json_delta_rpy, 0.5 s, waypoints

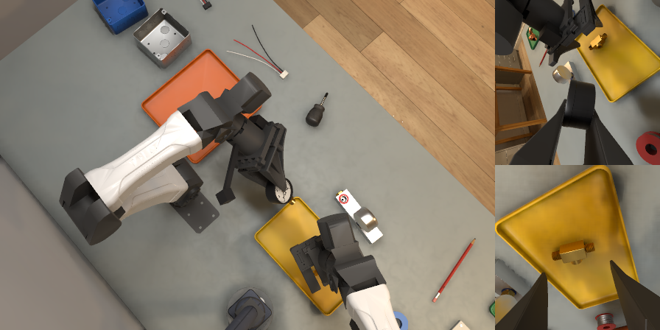R 183 -48 861, 5 25 -97, -97 25 1, 75. L 201 143 990, 23 -75 -63, -42 50 -75, 27. Camera 40 53 1970, 15 16 -98, 74 -68 0

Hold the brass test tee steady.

{"right": {"position": {"x": 5.3, "y": 3.0, "z": -41.7}, "rotation": {"roll": -0.9, "pitch": -0.4, "yaw": 2.8}}, "left": {"grip": 0.22}}
